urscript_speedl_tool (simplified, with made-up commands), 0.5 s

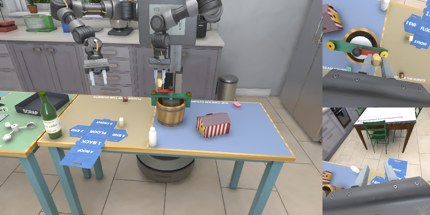R -275 402 863, 25 57 -78, -95 0 -31, 42. L -6 462 1027, -2 99 -14, -99 0 14, 26. Base. Camera 702, 0 52 85, 100 -1 0

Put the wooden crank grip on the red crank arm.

right: speedl(in_tool([0.000, 0.000, 0.000, 0.00, 0.00, 0.00]), a=5)
right: rq_move(158)
left: speedl(in_tool([-0.002, 0.001, 0.022, 0.00, 0.00, 0.00]), a=5)
left: rq_move(255)
set_base([0.000, 0.000, 0.000])
